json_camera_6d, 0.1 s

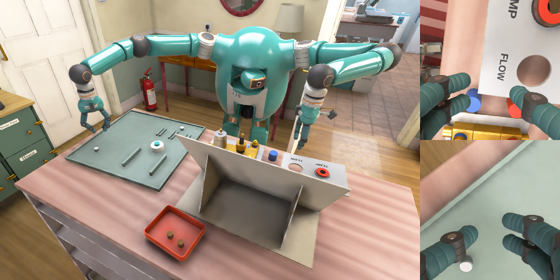R -470 -50 961, -1 79 61, 84 -32 44, 23, tips 0 -20 145, 12 20 147, -12 19 147. L 318 2 804, -1 80 60, -28 57 -77, 36, tips 0 27 145, 12 -26 146, -12 -26 147. Base. Camera 1460, 1 -80 -60
{"right": {"position": [-0.470, -0.050, 0.961], "rotation": [-0.547, -0.515, 0.661, 0.837, -0.324, 0.440], "gripper": 0.023, "thumb": [0.000, -0.020, 0.145], "index": [0.012, 0.020, 0.147], "middle": [-0.012, 0.019, 0.147]}, "left": {"position": [0.318, 0.002, 0.804], "rotation": [0.961, 0.175, -0.215, -0.277, 0.572, -0.772], "gripper": 0.036, "thumb": [0.000, 0.027, 0.145], "index": [0.012, -0.026, 0.146], "middle": [-0.012, -0.026, 0.147]}, "base": [0.000, 0.000, 0.000]}

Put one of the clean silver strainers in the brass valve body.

{"right": {"position": [-0.469, -0.039, 0.949], "rotation": [-0.491, -0.535, 0.688, 0.871, -0.290, 0.396], "gripper": 0.022, "thumb": [0.000, -0.021, 0.145], "index": [0.012, 0.019, 0.147], "middle": [-0.012, 0.020, 0.147]}, "left": {"position": [0.318, 0.002, 0.804], "rotation": [0.961, 0.176, -0.215, -0.277, 0.572, -0.772], "gripper": 0.037, "thumb": [0.000, 0.027, 0.145], "index": [0.012, -0.026, 0.146], "middle": [-0.012, -0.026, 0.147]}, "base": [0.000, 0.000, 0.000]}
